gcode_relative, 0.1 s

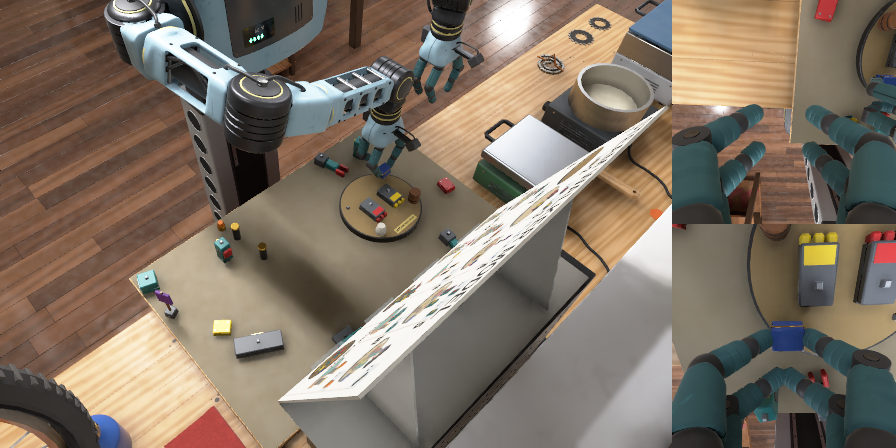R 349 83 932, 0 -1 -100, 2 -100 1, 19, tips 18 -14 130, 19 21 131, -19 4 127, -19 -5 127. L 343 239 1045, 0 0 -100, 4 -100 0, 34, tips 18 25 131, 19 -25 131, -19 -25 131, -19 25 131. Base. Camera 853 -526 1796, -42 40 -81, 67 74 2

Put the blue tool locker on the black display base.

T1 G91 G1 X0.0 Y0.0 Z0.0 A0.0 B0.0 C0.0 S4.2
T2 G91 G1 X0.0 Y0.0 Z0.0 A0.0 B0.0 C0.0 S33.9
